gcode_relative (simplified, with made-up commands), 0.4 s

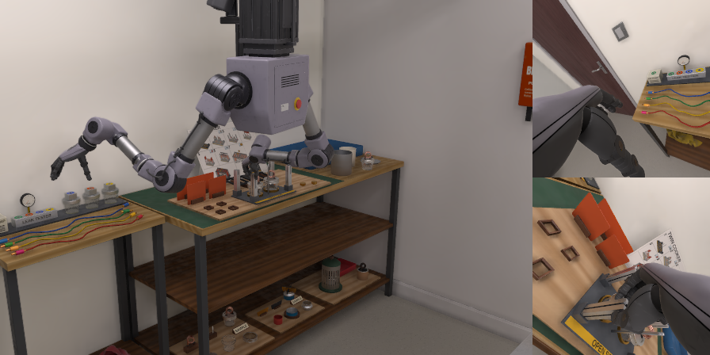R 369 -443 146, -5 -38 -92, 99 -16 1, 17, tips 15 32 124, 22 64 125, 5 64 125, -12 43 56, -28 39 52. L 578 428 327, 12 -3 -99, -83 -55 -9, 96, tips 15 12 123, 26 -105 124, 5 -106 125, -16 -106 122, -40 -102 103. Base. Camera -1090 1722 897, 52 -81 -28, -84 -54 0

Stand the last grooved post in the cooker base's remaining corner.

T1 G91 G1 X0.1 Y-0.1 Z-5.1 A0.0 B0.0 C0.0 S2.1
T1 M100 (index) 0.0 -1.2 -0.7
